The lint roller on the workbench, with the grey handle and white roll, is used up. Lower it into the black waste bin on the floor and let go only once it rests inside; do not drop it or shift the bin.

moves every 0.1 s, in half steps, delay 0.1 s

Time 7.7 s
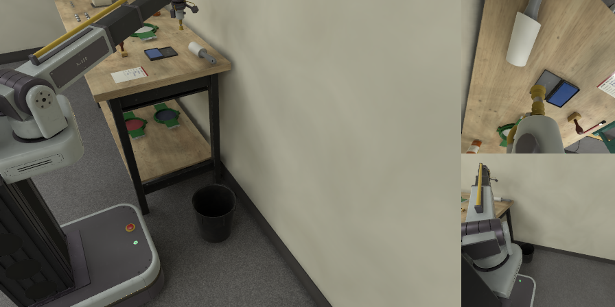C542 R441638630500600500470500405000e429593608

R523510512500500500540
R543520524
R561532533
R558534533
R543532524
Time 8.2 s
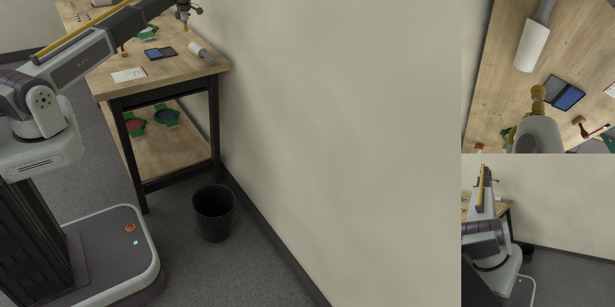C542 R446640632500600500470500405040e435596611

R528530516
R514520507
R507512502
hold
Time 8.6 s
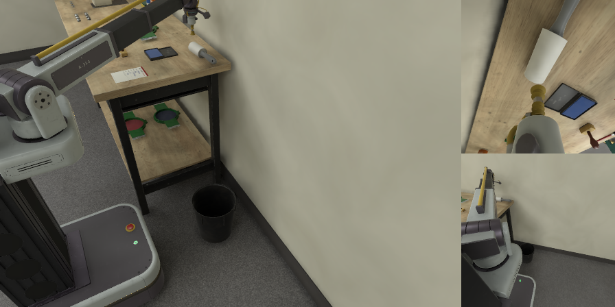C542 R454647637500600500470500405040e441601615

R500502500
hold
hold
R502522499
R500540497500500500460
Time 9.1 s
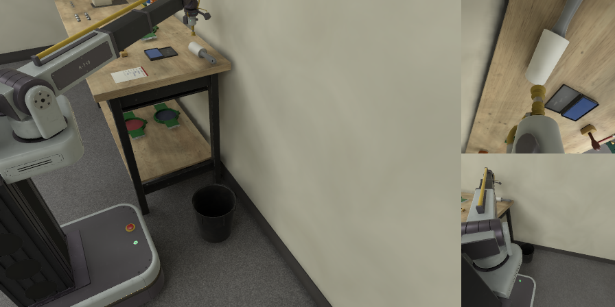C542 R454647637500600500470500405040e441602615

R502550499
R500542500
R500530500
R500520500
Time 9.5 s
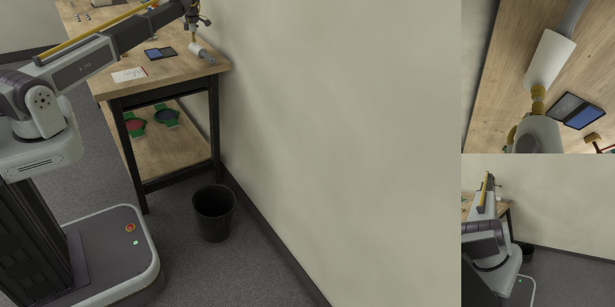C542 R454656637500600500470500405000e442608615

R500510500
hold
hold
R500502500
R500492500
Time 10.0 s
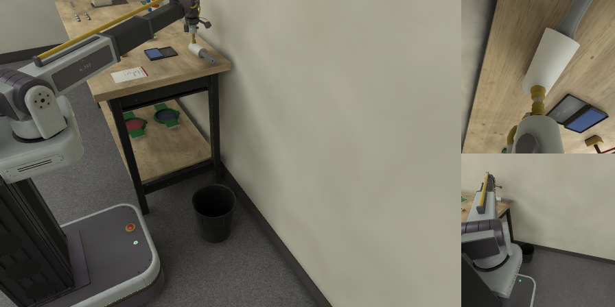C542 R454657637500600500470500405000e442610615

R500478500
R499450498
R499430498
R500420500
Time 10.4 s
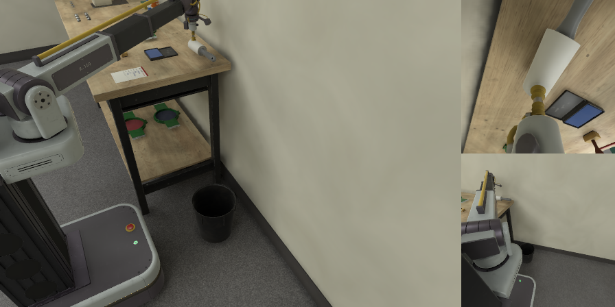C542 R454654637500600500470500405000e442607615

R500424500
R500446500
R500466500
hold
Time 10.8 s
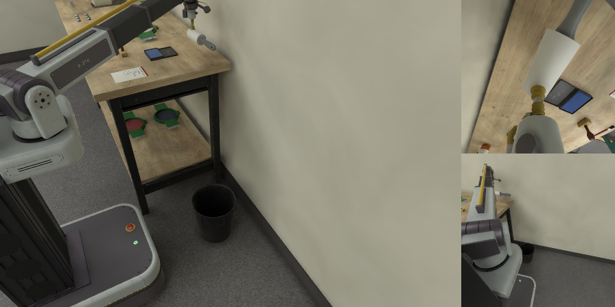C542 R454640637500600500470500405000e442595615

hold
R502498499
hold
hold
hold
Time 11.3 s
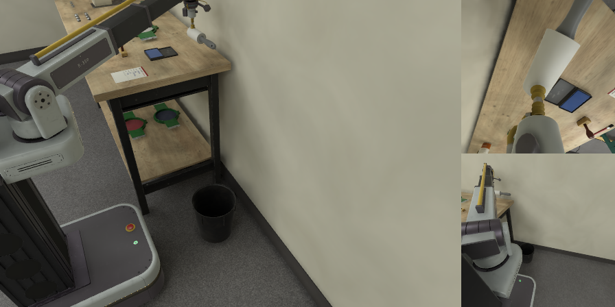C542 R454638637500600500470500405000e442594615

R496494473500492500500
R493490444500482500500
R491484407500472500500
R491484388500466500500
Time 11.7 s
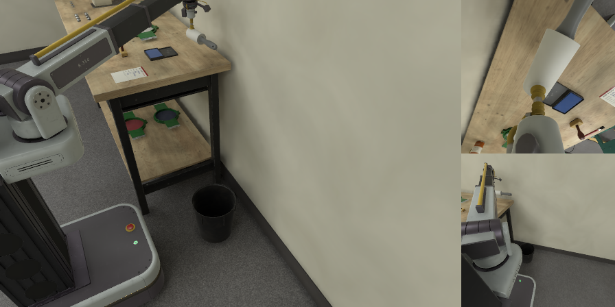C542 R454638632500600500475500403000e441593611

R495486377500462500500
R497488373501460502500
R501494375501460502500
R505498374500460503500
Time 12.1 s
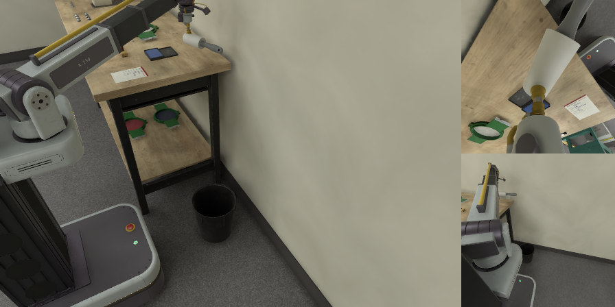C542 R452635608499600501502501400000e439591589

R510506376501460504500
R512512376502458506500
R515522379502458506500
R518530380501458507500
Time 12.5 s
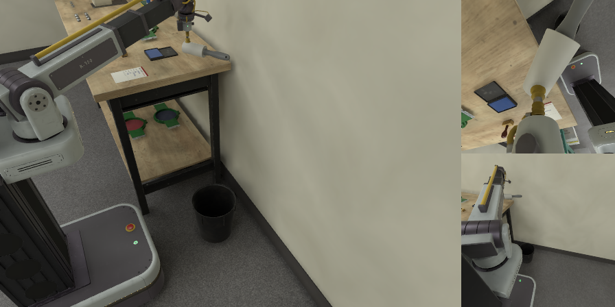C542 R454636584495600502528503404000e440592567

R522540384502458509500
R522548389500458510500
R525558394502458512500
R527568400500460513500
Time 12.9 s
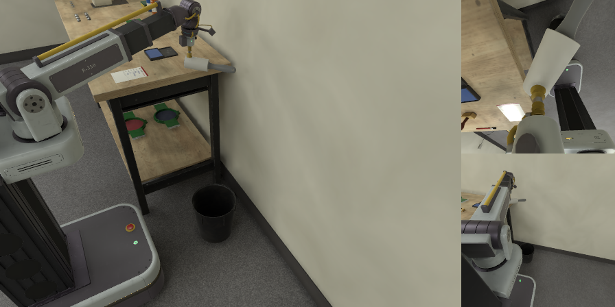C542 R457644563489599501552507415000e444599547

R528580408499462514500
R528588415497464515500
R526596424497466515500
R525602433496468517500
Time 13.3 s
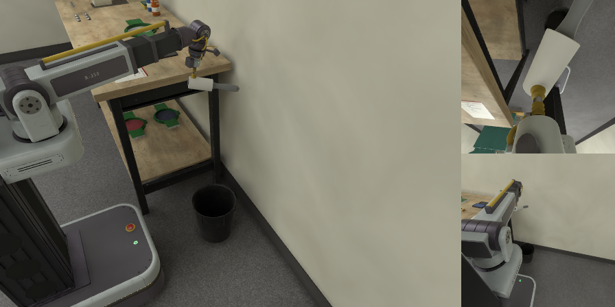C542 R463659545479598497570513430000e452612533

R520608442496470517500
R518612449494472518500
R517614458494476518500
R515618465494478518500
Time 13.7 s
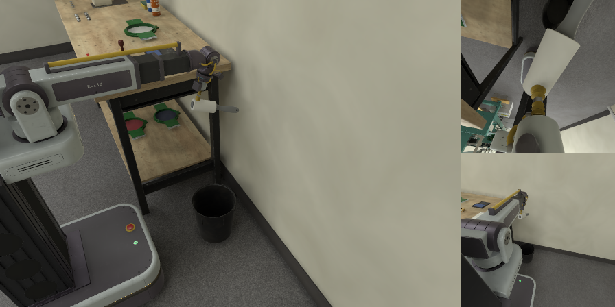C542 R466680535469595489581520444000e459630526

R513620471491480518500
R509622477491480518500
R507622484491482518500
R505620488491484518500
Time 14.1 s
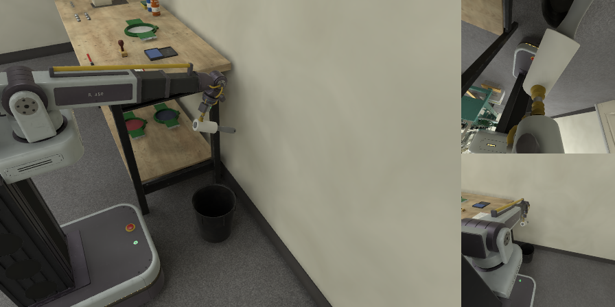C542 R468700530461590481584527453000e466651526

R505606493491488515500
R503586497493490511500
R502558499495494507500
R499536498
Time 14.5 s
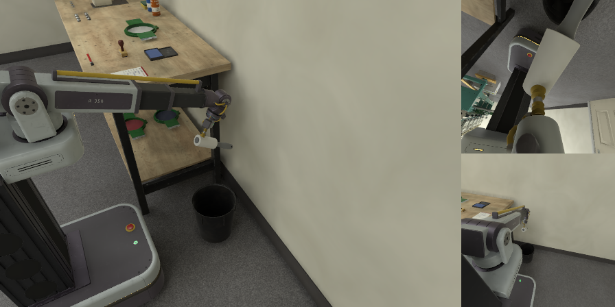C542 R469721528454584473585533459000e471671529

R500516500498498501500
hold
R500500500
hold
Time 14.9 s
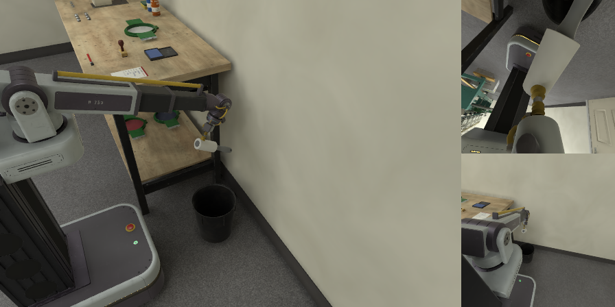C542 R469726528453583470585534460000e472676530

hold
R501502502
R501508502e501508502
R500518500e500518500
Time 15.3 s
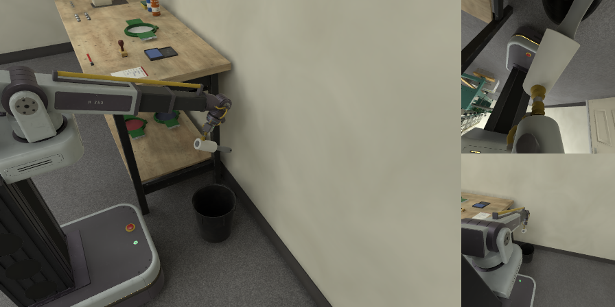C542 R469726528453583470585534460000e472677530

R500528500e499530498
R500538500e502538499
R500550500e502550499
R500558500e502558499
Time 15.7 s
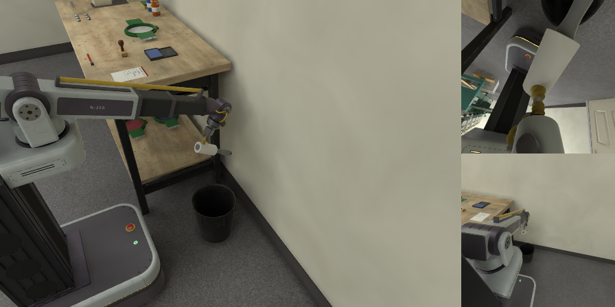C542 R469731528453583470585534460000e472682530

R500562500e502562499
R500558500e502556499
R500548500e500548500
R500544500e500544500
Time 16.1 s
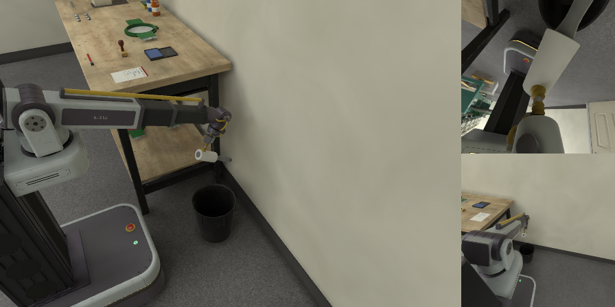C542 R469743528453583471585534460000e472693530

R500546500e500548500
R500550500e502550499
R500550500e502550499
R500552500e502552499
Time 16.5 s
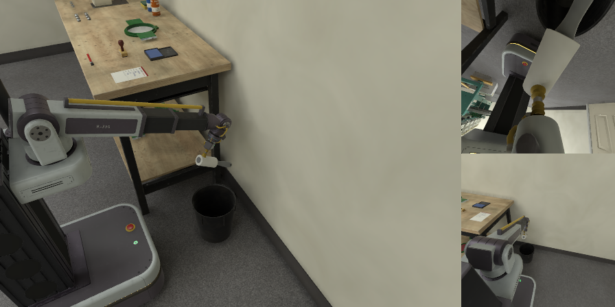C542 R469751528453583470585534460000e472702530

R500550500e500552500
R500554500e500554500
R500552500e500552500
R500552500e500552500
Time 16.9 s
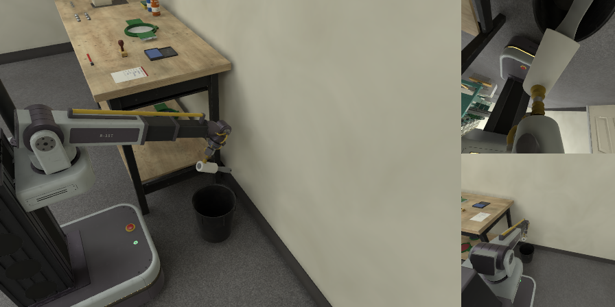C542 R469761528453583470585534460000e472712530

R500552500e500552500
R500550500e502552499
R500552500e502552499
R500550500e502552499
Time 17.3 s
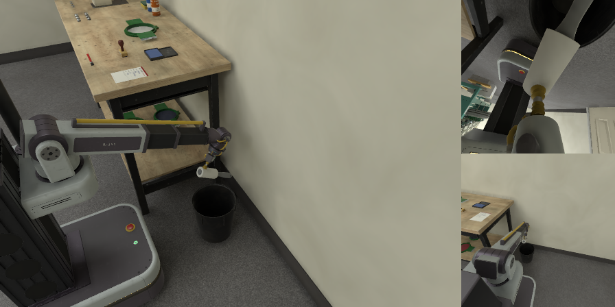C542 R469772528453583470585534460000e472722530

R500552500e500552500
R500550500e500550500
R500544500e500546500
R500534500e500536497
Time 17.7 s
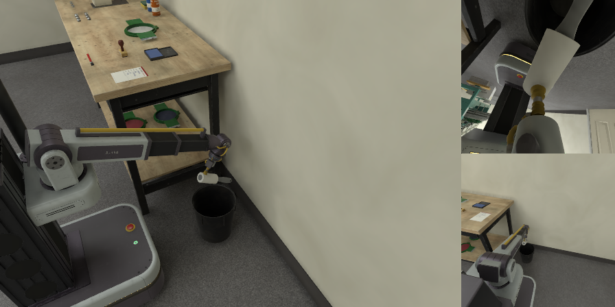C542 R469782528453583470585534460000e472731530

R500522500
R500510500e500510500
hold
hold
